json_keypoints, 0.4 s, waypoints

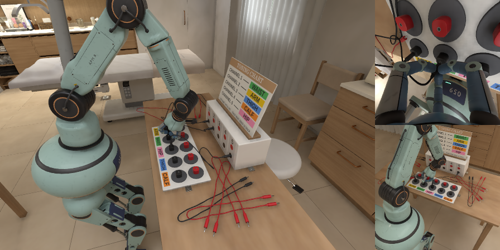R 308 38 53, -27 45 -85, -53 -81 -26, 7, tips 0 -12 132, 9 5 129, -10 9 132. Base. Camera 232 -704 612, 18 80 -57, 97 -24 -2
{"arm": {"points": [340.0, -16.0, 155.8, 315.0, 48.8, 57.0, 300.5, 26.8, 50.0], "thumb": [0.0, -11.5, 132.3], "index": [8.6, 5.0, 128.9], "middle": [-10.4, 8.6, 132.3]}, "base": [0.0, 0.0, 0.000]}

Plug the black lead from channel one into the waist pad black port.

{"arm": {"points": [339.7, -16.0, 150.5, 313.7, 47.1, 51.1, 301.3, 28.5, 45.2], "thumb": [0.0, -11.0, 131.6], "index": [8.6, 4.9, 128.4], "middle": [-9.4, 7.6, 131.2]}, "base": [0.1, 0.0, 0.000]}
